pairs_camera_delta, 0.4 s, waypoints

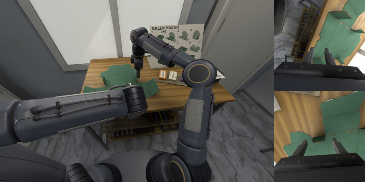R 8 -125 652, -2 59 80, 1 80 -59, 76. L -43 73 489, -15 21 97, -42 -90 13, 33. Base. Camera 486, 0 -67 -74

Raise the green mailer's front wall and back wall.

R: position x=-15 y=-5 z=+8 rotation rx=+1.7 ry=-5.5 rz=-7.4 | L: position x=+57 y=+27 z=+22 rotation rx=+5.0 ry=+4.8 rz=+15.3 | base forward=+0 left=+0 turn_left=+0.0
